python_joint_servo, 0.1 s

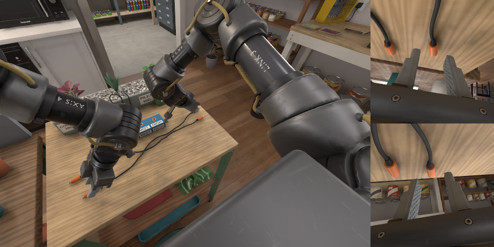R joints 111 13 -142 102 -76 -7 -117, 560 -350 40, 23 -59 -77, 94 35 0, 35. L joints 113 -18 -131 105 -74 25 -72, 418 123 37, 1 60 -80, -100 2 0, 35. Torso joints 636. Base. Camera 117 -40 530, 57 -34 -75, -52 -86 0
right.servo_j([1.933, 0.221, -2.481, 1.788, -1.318, -0.127, -2.036])
right.gripper.move(0.035)
left.servo_j([1.968, -0.319, -2.289, 1.840, -1.298, 0.435, -1.260])
left.gripper.move(0.035)
torso.move(0.636)
base.move(0.000, 0.000, 0.000)

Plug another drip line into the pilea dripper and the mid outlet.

right.servo_j([1.901, 0.232, -2.496, 1.765, -1.299, -0.158, -2.049])
left.servo_j([1.937, -0.307, -2.311, 1.862, -1.287, 0.389, -1.242])
